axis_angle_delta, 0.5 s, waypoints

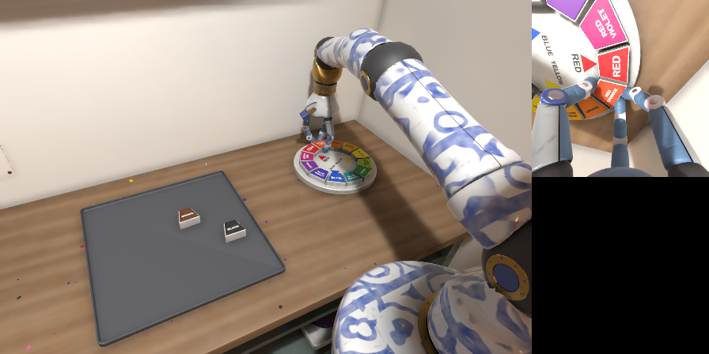R 682 -156 834, -1 0 -100, 100 -7 -1, 27, tips 0 -45 148, 9 5 149, -9 5 148. Base. Camera -10 376 1385, 69 -36 -63, -45 -89 3

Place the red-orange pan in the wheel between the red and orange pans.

position: 0.0 0.0 0.0; gripper: 4.3; thumb: 0.0 -1.5 0.0; index: 0.6 0.3 0.1; middle: -0.4 0.2 0.1
base: 0.0 0.0 0.0
